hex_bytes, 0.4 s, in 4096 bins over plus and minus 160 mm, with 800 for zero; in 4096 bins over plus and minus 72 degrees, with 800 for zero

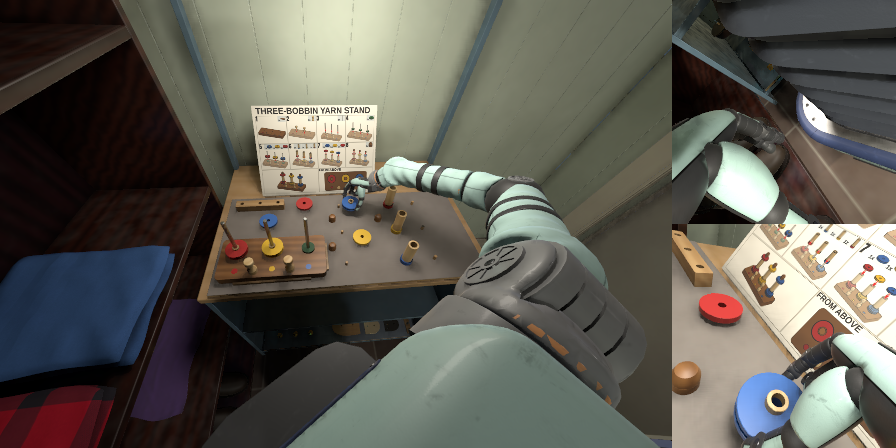R 69 564 559, -30 93 -22, -58 0 81, 37, tips 13 4 105, 13 69 105, 6 37 54. L -212 967 -209, 4 96 -28, 13 -28 -95, 81, tips 13 10 103, 18 -89 104, 3 -90 105. Base. Head -36 48. Camera 1434, 3 78 63, 100 -3 0

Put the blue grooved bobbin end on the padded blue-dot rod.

BAA75468288F7FB694BA680080080080080080080080D7F9800800800800800800000800800800800800800800800800800800800800800
